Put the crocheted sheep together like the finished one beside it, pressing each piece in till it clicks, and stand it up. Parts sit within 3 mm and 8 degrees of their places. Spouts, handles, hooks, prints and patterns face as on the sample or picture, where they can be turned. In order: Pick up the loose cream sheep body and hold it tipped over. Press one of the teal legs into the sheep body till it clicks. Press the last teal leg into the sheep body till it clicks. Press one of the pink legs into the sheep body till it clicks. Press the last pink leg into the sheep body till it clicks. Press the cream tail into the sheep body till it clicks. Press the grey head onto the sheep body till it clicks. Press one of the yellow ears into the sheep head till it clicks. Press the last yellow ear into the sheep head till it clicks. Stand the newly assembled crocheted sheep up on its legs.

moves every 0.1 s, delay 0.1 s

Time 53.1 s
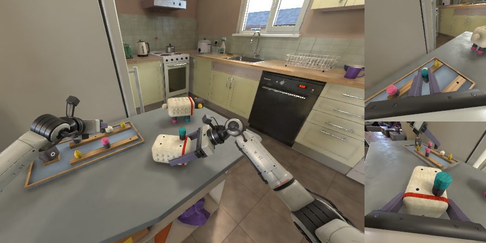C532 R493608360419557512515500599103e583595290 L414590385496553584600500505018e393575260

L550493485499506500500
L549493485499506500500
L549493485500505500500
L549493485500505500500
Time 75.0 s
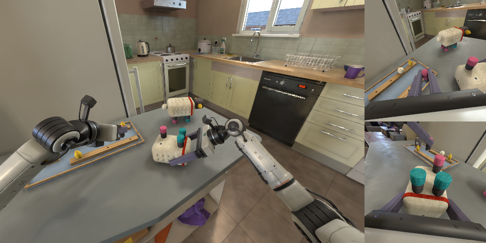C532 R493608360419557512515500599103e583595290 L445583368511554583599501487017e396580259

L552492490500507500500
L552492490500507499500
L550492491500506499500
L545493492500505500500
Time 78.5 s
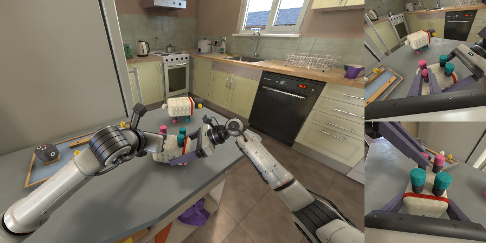C532 R493608359419557512515501599103e583595289 L483585360524554581596501471024e412584268

hold
hold
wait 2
L499491496500500500506
L496480493
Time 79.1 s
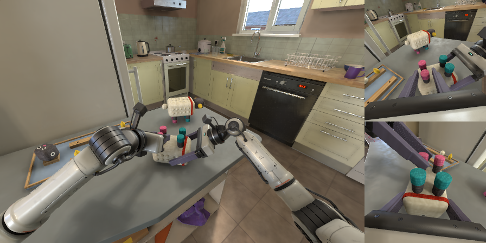C532 R493608359419557512515500599103e583595290 L483585360524554580596501471045e412584269

L487472496
R499499500 L478469503500499500500
R499491500 L469470512500498500500
R499481500501499502500 L462475520500498499500
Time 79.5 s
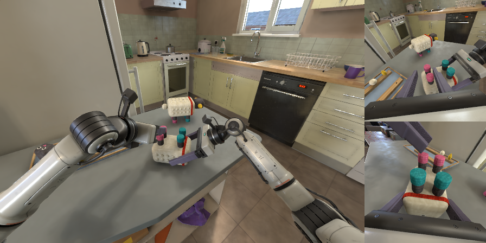C532 R493608359419557512515500599103e583595290 L477574358523554581596501471051e409579270

R498475499503497506500 L457484523500498499500
R495474497504494510500 L456492524500498500500
R494474495506492513500e494505497 L455500525501498500500
R493474495507492515500e491508496 L454508526501498500500
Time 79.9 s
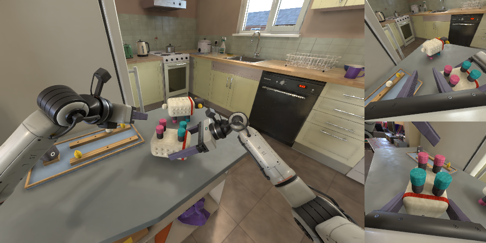C532 R492598359414550510510497599103e583593291 L459566368521554581597500474051e402573269

R493475494506492516500 L454513525501498500500
R494475495506492516500 L455514525501497500500
R494475495507491515500 L457518524
R494475494507491515500 L459522522500498500500
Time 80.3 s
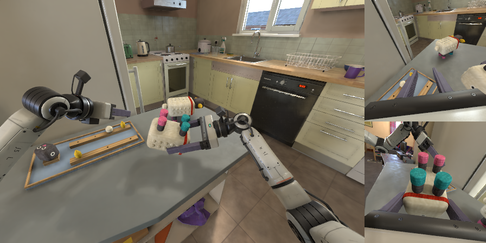C532 R489587356404528503500488599103e579596289 L439571379519554582597500477051e397572265

R495475494506492515500 L461526521501498500500
R496478495506493514500 L463529520501498500500
R497484496505495510500 L465532519500498500500
R498490498502497506500 L470531517500498500500
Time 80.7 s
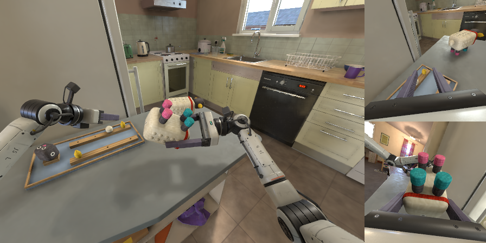C532 R487576354400506492491477597103e574596291 L421582389517553583598500480051e396573264

R499495499501498503500 L479523512501498500500
R499498499 L488514507
L493507503
L497504501
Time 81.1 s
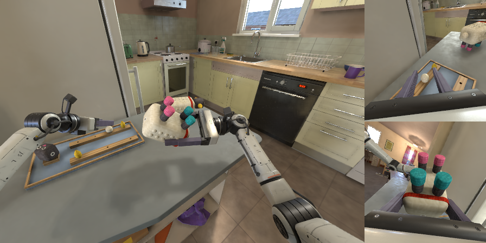C532 R486573353401500489489474596103e572596291 L411592394516553584598500482051e398574265

R500500500 L499502501
hold
hold
hold
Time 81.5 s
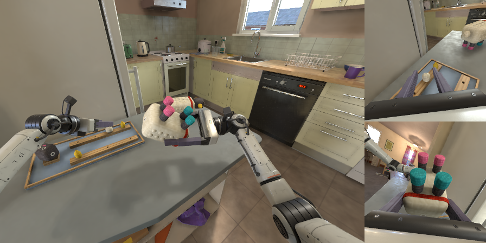C532 R486573353401500489489474596103e572596291 L410594395515553584598500482051e398574265

hold
L500506503
L501513506
L502517507
L502518507
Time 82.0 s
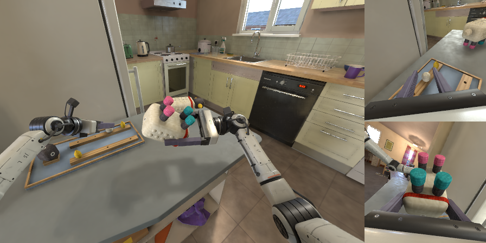C532 R486573353401500489489474596103e572596291 L411597396515553584598500482051e399575266

L501516506
L501512505
L500507503
hold
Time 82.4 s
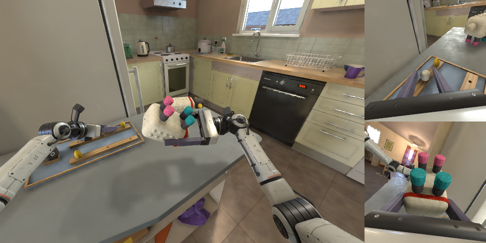C532 R486573353401500489489474596103e572596291 L411603399515553584598500482051e402576268

hold
hold
L500500500500500500460
L500500500500500500460
L500500499500500500460
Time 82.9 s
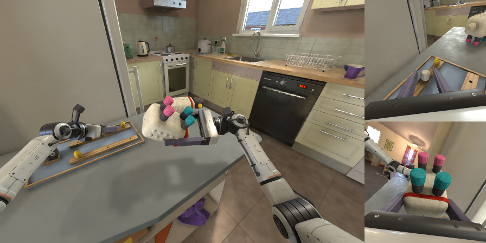C532 R486573353401500489489474596103e572596291 L411604399515553584598500482049e403576268

L500500499500500500462
L500500500
hold
hold
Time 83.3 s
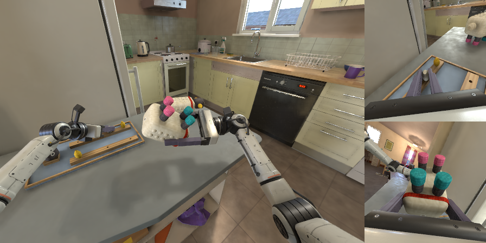C532 R486573353401500489489474596103e572596291 L411604399515553584598500482021e403576268

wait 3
L500491500
L501482499500499499500
L506476494499497496500
L513474487499495493500
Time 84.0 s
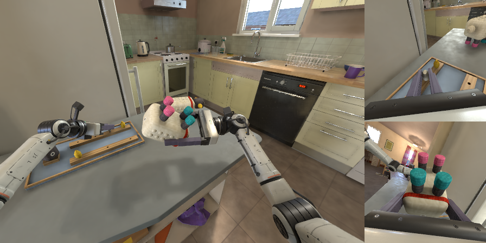C532 R486573353401500489489474596103e572596291 L411600399515553584598500483020e402575268

L519475481499492489500
L524477476499490486500
L525478475498490485500
L526478475498490485500
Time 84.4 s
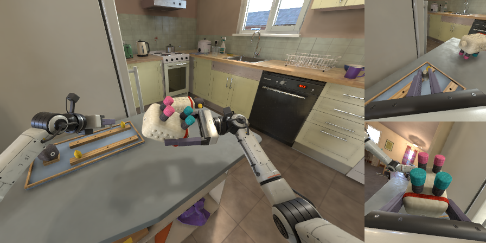C532 R486573353401500489489474596103e572596291 L419589391513551585599484494020e398577263

L526479475498490485500
L526479475498490485500
L526479475498490485500e511510501
L526478475498489485500
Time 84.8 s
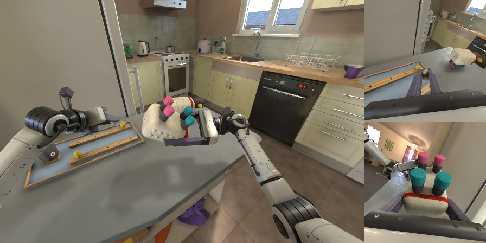C532 R486573353401500489489474596103e572596291 L431579380512551585592462510020e399581261

L527479475498489485500
L527478475498490485500
L526478475498490485500
L526478475498489486500
